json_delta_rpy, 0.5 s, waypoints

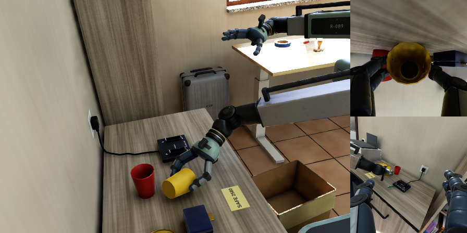R 398 -505 299, 85 52 -7, 51 -79 33, 126, tips 0 -75 146, 12 74 147, -12 74 147. L 738 -111 42, 76 44 -47, -50 87 0, 55, tips 0 37 145, 12 -37 146, -12 -35 147. Camera 839 504 621, -13 -86 -50, -97 20 -9

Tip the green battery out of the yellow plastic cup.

{"right": {"position": {"x": 0.1, "y": 0.2, "z": 0.1}}, "left": {"position": {"x": 0.2, "y": 0.2, "z": -0.3}, "rotation": {"roll": -0.1, "pitch": 0.0, "yaw": 0.0}, "grip": 0.32, "thumb": {"thumb_x": 0.0, "thumb_y": -11.5, "thumb_z": -1.8}, "index": {"index_x": 0.0, "index_y": 10.4, "index_z": -1.5}, "middle": {"middle_x": 0.0, "middle_y": 7.9, "middle_z": -1.2}}}
